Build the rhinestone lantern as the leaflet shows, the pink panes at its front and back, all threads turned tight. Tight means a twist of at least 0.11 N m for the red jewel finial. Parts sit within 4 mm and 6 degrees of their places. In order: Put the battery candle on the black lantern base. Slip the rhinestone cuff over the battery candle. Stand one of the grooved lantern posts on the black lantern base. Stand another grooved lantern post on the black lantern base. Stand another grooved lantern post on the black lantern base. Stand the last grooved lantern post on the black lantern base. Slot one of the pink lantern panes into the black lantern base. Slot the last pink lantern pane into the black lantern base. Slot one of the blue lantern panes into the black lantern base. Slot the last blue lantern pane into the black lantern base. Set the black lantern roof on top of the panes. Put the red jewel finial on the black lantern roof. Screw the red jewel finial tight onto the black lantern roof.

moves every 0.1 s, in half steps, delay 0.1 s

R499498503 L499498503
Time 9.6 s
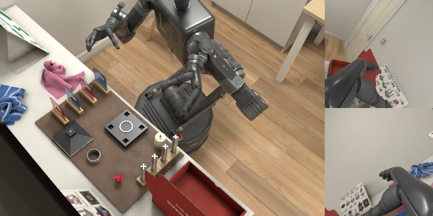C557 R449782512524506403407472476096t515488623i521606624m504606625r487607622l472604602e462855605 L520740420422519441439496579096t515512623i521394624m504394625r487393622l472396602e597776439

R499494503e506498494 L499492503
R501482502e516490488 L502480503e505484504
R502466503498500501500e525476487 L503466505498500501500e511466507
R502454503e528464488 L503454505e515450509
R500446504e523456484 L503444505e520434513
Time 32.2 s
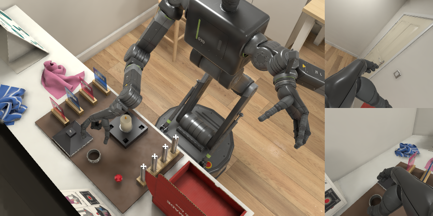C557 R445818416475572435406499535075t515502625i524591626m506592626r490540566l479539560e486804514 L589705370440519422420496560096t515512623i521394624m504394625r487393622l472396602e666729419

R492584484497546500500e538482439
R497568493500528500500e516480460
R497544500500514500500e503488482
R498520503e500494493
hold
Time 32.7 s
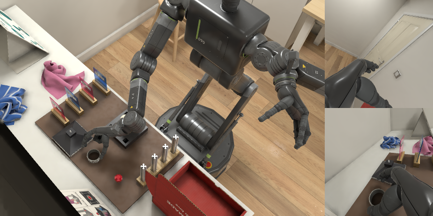C557 R443833413460570441417500556075t515502625i524591626m506592626r490540566l479539560e491801506 L589705370440519422420496560096t515512623i521394624m504394625r487393622l472396602e666729419

hold
hold
hold
R499498502
R499502502
R500508500e497496498
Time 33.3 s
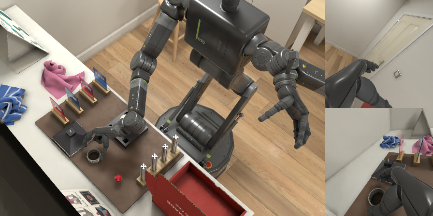C557 R443833413461571441417500556075t515502625i524591626m506592626r490540566l479539560e491801506 L589705370440519422420496560096t515512623i521394624m504394625r487393622l472396602e666729419

R501516498e495492497
R500522500e495492497
R500526500e500496497
R499526502e500498497
R499518502e500496497
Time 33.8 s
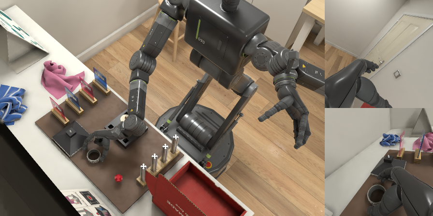C557 R443839413461571441417500556075t515502625i524591626m506592626r490540566l479539560e490800505 L589705370440519422420496560096t515512623i521394624m504394625r487393622l472396602e666729419

R499512502e497494498
R499504502e496494499
hold
hold
hold
hold
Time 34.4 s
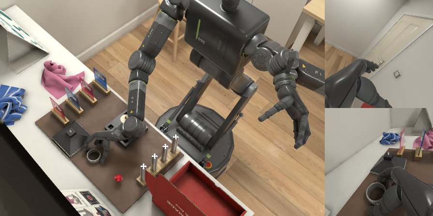C557 R443841413461571441417500556075t515502625i524591626m506592626r490540566l479539560e489799505 L589705370440519422420496560096t515512623i521394624m504394625r487393622l472396602e666729419

hold
R500500503
hold
hold
hold
Rt501513500i497488500m498487500
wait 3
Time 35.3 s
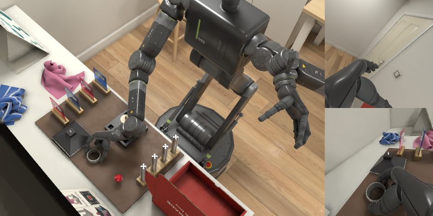C557 R443841413461571441417500556054t516512625i521581626m504580626r490540566l479539560e489799505 L589705370440519422420496560096t515512623i521394624m504394625r487393622l472396602e666729419

Rt501504499i500497499m499498499
Ri500495499m499497499
Ri500494499
Rt500504500i500493499m499497499
Ri500493500m500497499
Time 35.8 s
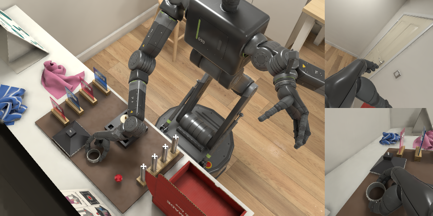C557 R443841413461571441417500556052t517512624i521579625m504579625r490540566l479539560e489799505 L589705370440519422420496560096t515512623i521394624m504394625r487393622l472396602e666729419

Rm500498500
hold
hold
R499478502500498500500
R499456504500494500500
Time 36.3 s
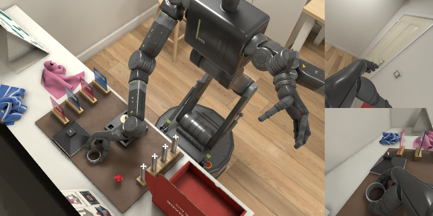C557 R443841413461571441417500555052t517511624i521577625m503577625r490540566l479539560e489799505 L589705370440519422420496560096t515512623i521394624m504394625r487393622l472396602e666729419

R498428506500484500500i500502500m501502501
R500412507500472500500i499504500m501504501
R502400511500464500500i499504500m502505501e441488552
R506398516498462499500e437482554
R514398522498460499500i500497499m501499499e443480553
